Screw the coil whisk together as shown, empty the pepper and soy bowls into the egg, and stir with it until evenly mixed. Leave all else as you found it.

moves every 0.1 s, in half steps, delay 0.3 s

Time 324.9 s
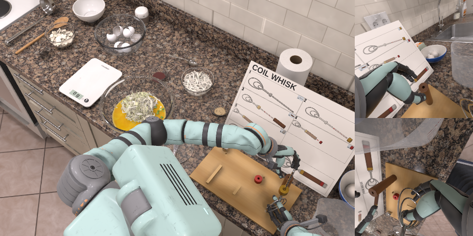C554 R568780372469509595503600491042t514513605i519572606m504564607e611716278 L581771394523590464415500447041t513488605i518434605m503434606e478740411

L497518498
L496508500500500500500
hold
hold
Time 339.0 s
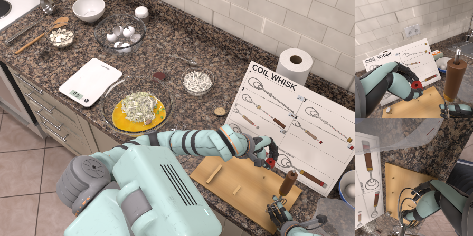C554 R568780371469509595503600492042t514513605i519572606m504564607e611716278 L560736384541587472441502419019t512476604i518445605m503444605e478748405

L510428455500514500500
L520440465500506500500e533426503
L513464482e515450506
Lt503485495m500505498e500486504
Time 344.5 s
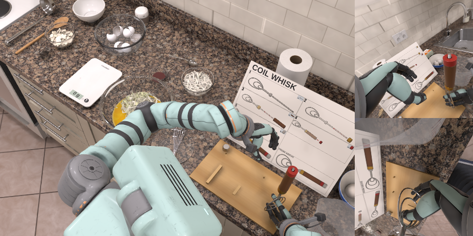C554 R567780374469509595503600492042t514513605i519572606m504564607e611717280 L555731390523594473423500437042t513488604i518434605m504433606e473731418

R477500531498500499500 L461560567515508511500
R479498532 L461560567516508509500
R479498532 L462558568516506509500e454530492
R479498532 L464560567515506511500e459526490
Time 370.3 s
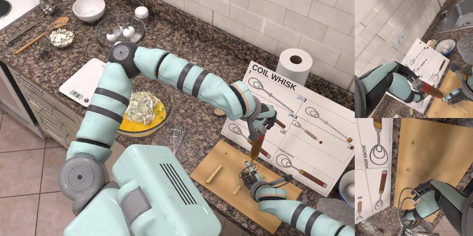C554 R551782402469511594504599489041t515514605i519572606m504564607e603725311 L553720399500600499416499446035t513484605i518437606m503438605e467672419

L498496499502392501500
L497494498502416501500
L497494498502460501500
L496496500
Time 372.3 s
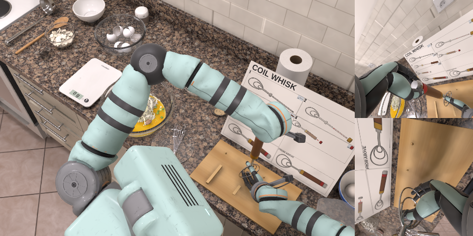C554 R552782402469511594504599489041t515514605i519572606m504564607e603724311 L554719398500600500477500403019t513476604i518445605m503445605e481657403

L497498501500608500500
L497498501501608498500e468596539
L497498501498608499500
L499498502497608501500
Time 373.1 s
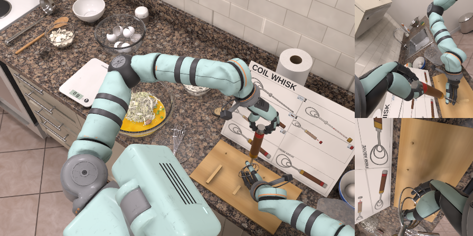C554 R551782402469512594504599489041t515514605i519572606m504564607e603724311 L553719400499600501405499531019t513476604i517445605m503445605e463692427

L499496497499602502500
L500496496500562500500
L499496495500522500500
Lt499488497
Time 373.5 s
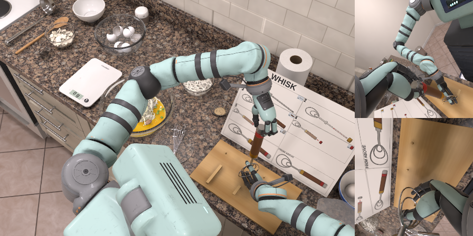C554 R551782402469512594504599489041t515514605i519572606m504564607e603724311 L553719400500600500459500591019t513476604i517445605m503445605e477698422

hold
hold
hold
Lt500494498i500505499m500502499
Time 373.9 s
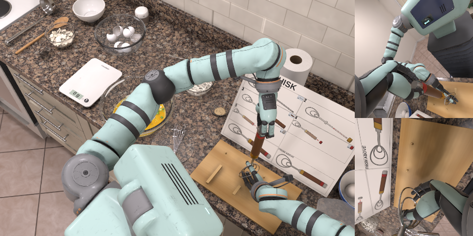C554 R552782402469512594504599489041t515514605i519572606m504564607e603724311 L553719400500600499486501599019t513476604i517445605m503445605e483696418

Lt501500500i500500501m500501500
Lt500501500i500499500m500499500
Lt500501500i500498500m500498500
Lt499502500i500498499m500497500
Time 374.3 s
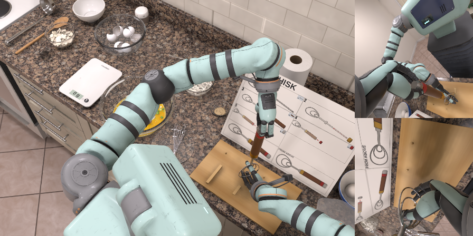C554 R551782402469512594504599489041t515514605i519572606m504564607e603724311 L553719400500600500486500599019t513476604i517445605m503445605e484696418

L497498498t499503500i500497500m500497500
Lt499506500i500495500m500494500
Lt500505500
hold
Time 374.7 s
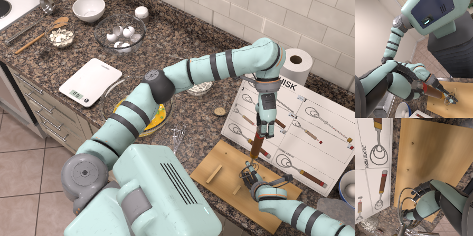C554 R551782402469512594504599489041t515514605i519572606m504564607e603724311 L553719400500600500486500599023t513479605i518443606m503443605e484696418

hold
hold
Lm501500500
L497496498500476500500
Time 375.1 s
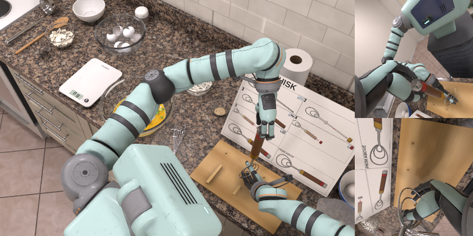C554 R551782402469511594504599489041t515514605i519572606m504564607e603724311 L553719400500600500486500599034t513484605i518438606m503437605e484696418

L497498498502432501500
L494498499500402500500
L493496500499392497500
L494496499499392497500
L498496496499392497500
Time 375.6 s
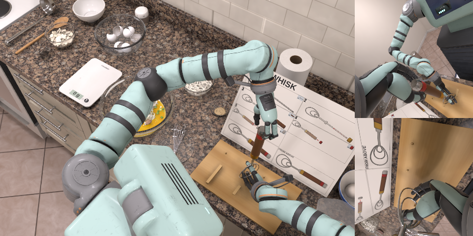C554 R552782402469511594504599489041t515514605i519572606m504564607e603724311 L553719400499600501454499589034t513484605i518438606m504437605e478697421

L500496496498392499500
L500496496498392499500e487434490
L500498496501392498500
L500496496501392498500
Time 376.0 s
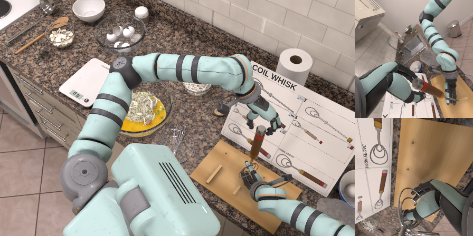C554 R551782402469511594504599489041t515514605i519572606m504564607e603724311 L552719400500600500407499536035t513484605i518438606m504437605e463692427

L499496497500392500500
L498496496502390501500
L499496497502390501500
L499494497503392499500
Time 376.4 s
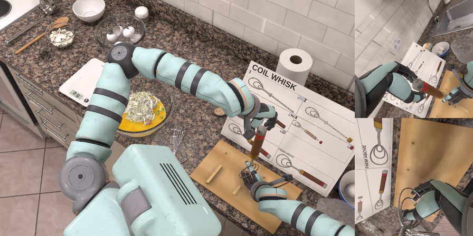C554 R551782402469511594504599489041t515514605i519572606m504564607e603724311 L553719399500600499415499447035t513484605i518438606m504437605e464676422

L498494499503392502500
L498496499503390502500
L498494499502416501500
L497494498502460501500
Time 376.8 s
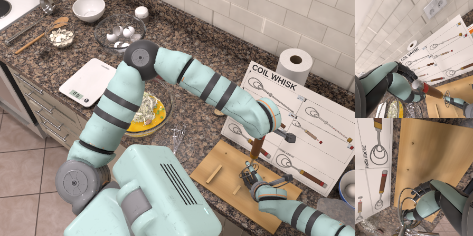C554 R551782402469511594504599489041t515514605i519572606m504564607e603724311 L553720399501600498472499404035t513484605i518438606m504437605e478658406

hold
hold
hold
hold
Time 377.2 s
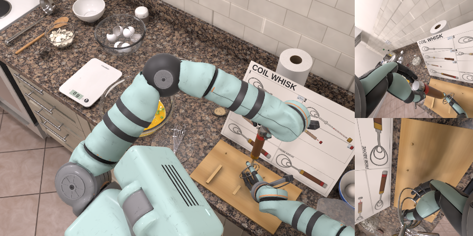C554 R552782402469511594504599489041t515514605i519572606m504564607e603724311 L554719399500600500530499405035t513484605i518438606m504437605e490653390

L502496492t500497500i500504500m500503500
L506496490t500491500i500506500m500509500
Lt500490500i500506500m500510500
Lt500495500i500507500m500506500
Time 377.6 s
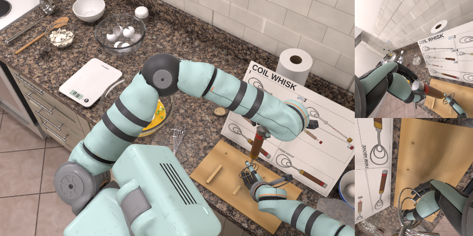C554 R551782402469511594504599489041t515514605i519572606m504564607e603724311 L553719399500600500531500405034t513484605i518438606m504437605e490653389

L496498500t499500500i500502500m500501500
L496498500500508500500t500495499i500504499m500502499
L496498500500546500500t501490497i500505498m500503498e472512548
L496498500500586500500
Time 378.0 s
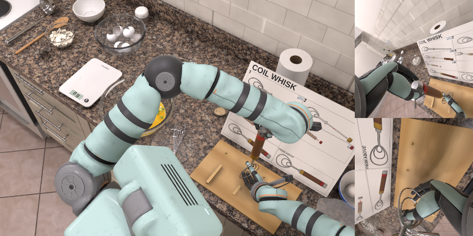C554 R552782402469511594504599489041t515514605i519572606m504564607e603724311 L554719398500600500531500405022t513478605i518444606m504444606e491653388

L492498502498604499500
L492498502498608499500t499491497i500506498
L493498500499608497500t499490497i499507498m500503499
L496498500499608497500m500504499
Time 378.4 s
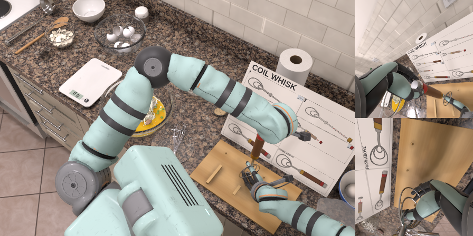C554 R552782402469511594504599489041t515514605i519572606m504564607e603724311 L554719398499600500486500401020t514477604i518445605m504445605e485655398

L497498501500608500500
L497498501500610500500i500507498
L497498501498610499500
L496498502498608499500e488586525
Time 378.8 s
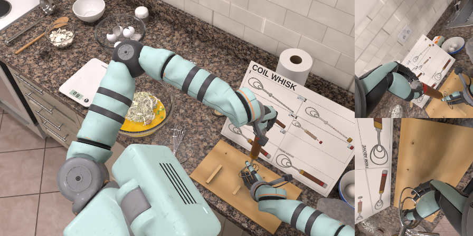C554 R551782402469512594504599489041t515514605i519572606m504564607e603724311 L553719398500600500418500443019t514476604i517445605m503445605e469669418

L496498502498608499500
L497498501498608499500
L500498500498610499500
L501498498498610499500
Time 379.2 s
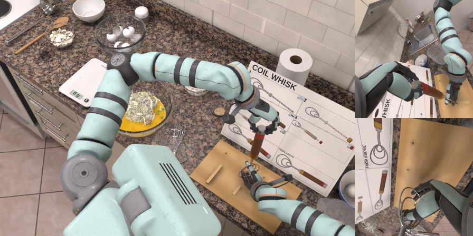C554 R551782402469512594504599489041t515514605i519572606m504564607e603724311 L553719399499600501401499512019t514476604i518445605m503445605e462688426

L500498496499608502500
L499496495500602500500
L499496495500564500500
L498496496500522500500
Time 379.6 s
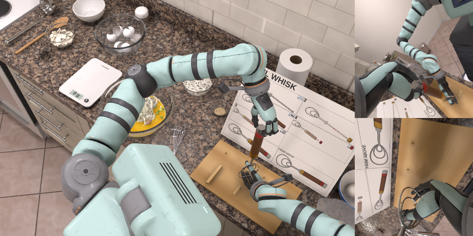C554 R551782402469512594504599489041t515514605i519572606m504564607e603724311 L553719400500600500441500581019t514476604i518445605m503445605e472697424

Lt498492498i499506499m500503499
Lt498494499i499504499
hold
L499498497
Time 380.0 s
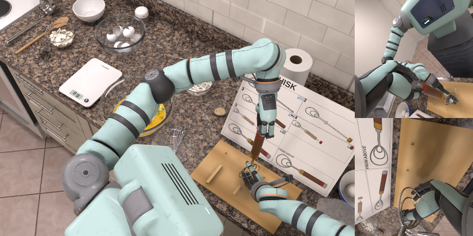C554 R552782402469512594504599489041t515514605i519572606m504564607e603724311 L553719400501600500486501599019t514476604i518445605m503445605e483696418

L499498497t499496499i500502499m500501499
Lt500499500i501500500m501500500
Lt500501500i500499500m500499500
Lt500502500i500498500m500498500
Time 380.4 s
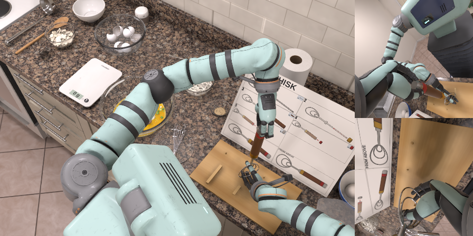C554 R551782402469512594504599489041t515514605i519572606m504564607e603724311 L553719400501600500486500599020t513477604i517445605m503445605e483696418

Lt500502500i500498500m500498500
Lt500503500i500497500m500497500
Lt500505500i500495500m500495500
hold
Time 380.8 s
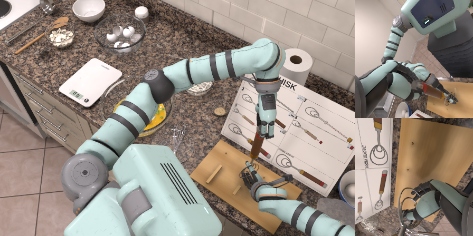C554 R551782402469512594504599489041t515514605i519572606m504564607e603724311 L553719400501600500486500599023t513479604i517442605m503443605e483696418

hold
hold
L497496498500476500500
L497498498502432501500
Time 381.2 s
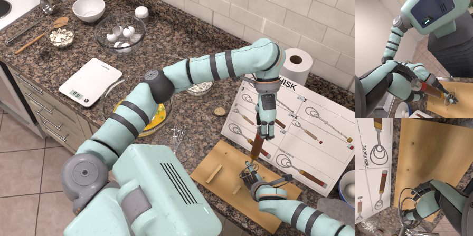C554 R551782402469512594504599489041t515514605i519572606m504564607e603724311 L553719400501600500486500599031t513482604i518438605m503439605e483696418

L494498499500402500500
L494496499498392499500
L494496499499392497500
L497496498499392497500
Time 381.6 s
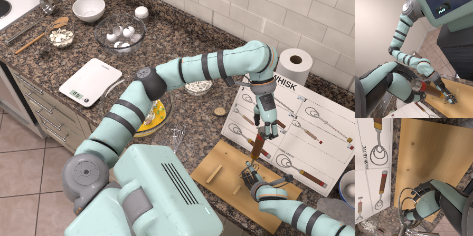C554 R552782402469511594504599489041t515514605i519572606m504564607e603724311 L553720400499600501453499588034t513484604i518437605m503438605e478697421

L500496496498392499500e467448501
L501496494498392499500
L500498496501392498500
L499496497501392498500
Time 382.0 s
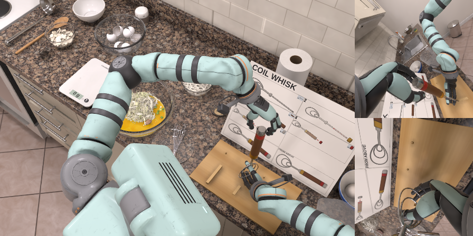C554 R551782402469512594504599489041t515514605i519572606m504564607e603724311 L552720400499600500403499526034t513484604i518437605m503438605e463691427

L499496497500392500500
L498496496502392501500
L499496497502390501500
L499496497503390499500
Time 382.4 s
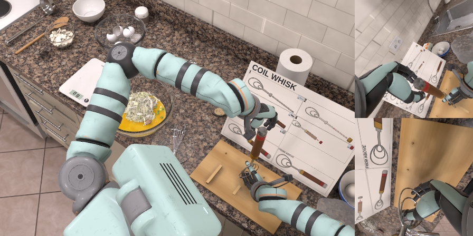C554 R551782402469511594504599489041t515514605i519572606m504564607e603724311 L553720399500600499416499446034t513484604i518437605m503438605e464675422

L498494499503392502500
L498494499503392502500
L497494498502416501500
L497494498502460501500
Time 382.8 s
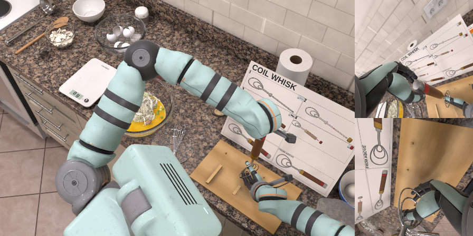C554 R551782402469511594504599489041t515514605i519572606m504564607e603724311 L553720399501600499482499402034t513484604i518437605m503438605e479658405

hold
hold
hold
hold
